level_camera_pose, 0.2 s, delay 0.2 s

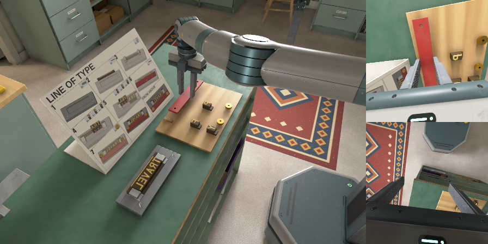R 375 510 889, 0 100 0, -37 0 -93, 128. L -6 706 790, -3 100 -6, 88 0 -48, 37. Camera 1604, -2 74 67, 100 3 0
R594627472500600500463500407128 L498677448497600494588500452037

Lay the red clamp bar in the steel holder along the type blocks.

L495668432497600494588500452000
